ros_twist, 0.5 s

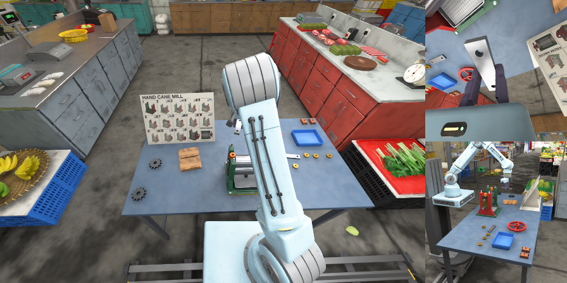R 584 70 245, 1 0 -100, 26 97 0, 25. Base. Head 0 49. Camera 18 185 780, 65 0 -76, 0 -100 0

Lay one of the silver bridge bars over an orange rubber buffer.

twist: {linear: {x: -0.233, y: 0.059, z: 0.101}, angular: {x: 0.00, y: 0.00, z: 0.43}}
gripper: {position: 0.016}
cmd_vel: {linear: {x: 0.000, y: 0.000}, angular: {z: 0.000}}
head: {pan: 0.00, tilt: 0.00}
